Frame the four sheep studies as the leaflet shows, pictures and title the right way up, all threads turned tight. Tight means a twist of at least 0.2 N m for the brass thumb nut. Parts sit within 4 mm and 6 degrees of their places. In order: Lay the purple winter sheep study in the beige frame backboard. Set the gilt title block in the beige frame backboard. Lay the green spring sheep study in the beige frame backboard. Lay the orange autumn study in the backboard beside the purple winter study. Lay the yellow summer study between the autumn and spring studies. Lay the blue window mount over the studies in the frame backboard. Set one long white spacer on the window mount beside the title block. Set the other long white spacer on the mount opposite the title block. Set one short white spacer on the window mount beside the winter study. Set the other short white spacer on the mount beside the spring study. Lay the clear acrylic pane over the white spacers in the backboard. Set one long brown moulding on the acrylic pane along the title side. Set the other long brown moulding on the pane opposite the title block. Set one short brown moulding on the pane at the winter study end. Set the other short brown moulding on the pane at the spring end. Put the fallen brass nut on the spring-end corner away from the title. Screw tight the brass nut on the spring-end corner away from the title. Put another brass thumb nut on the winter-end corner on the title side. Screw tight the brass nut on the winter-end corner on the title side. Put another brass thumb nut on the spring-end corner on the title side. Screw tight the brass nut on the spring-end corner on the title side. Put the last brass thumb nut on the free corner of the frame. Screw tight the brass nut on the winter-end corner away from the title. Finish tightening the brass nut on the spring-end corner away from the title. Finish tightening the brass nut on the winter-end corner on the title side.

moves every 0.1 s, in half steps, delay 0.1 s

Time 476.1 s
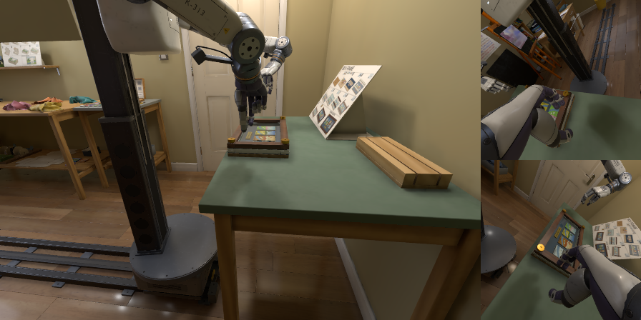C523 R506537394500600500518500598050t515514624i524579625m506579626r490541566l479539559e448453325 L532531522500600501580500560050t515486624i524421625m506421625r490459566l479461560e489466577

hold
hold
hold
hold
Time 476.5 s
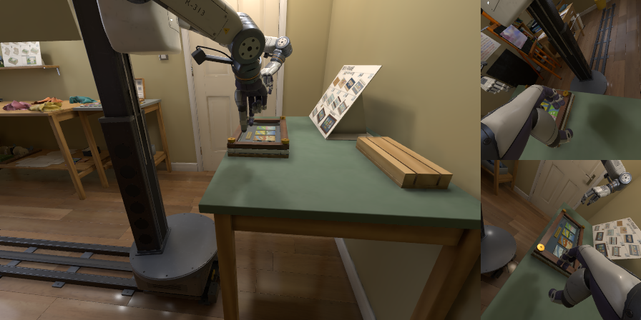C523 R506538394500600500518500598050t515514624i524579625m506579626r490541566l479539559e448453325 L532531522500600501580500560050t515486624i524421625m506421625r490459566l479461560e489466577

hold
hold
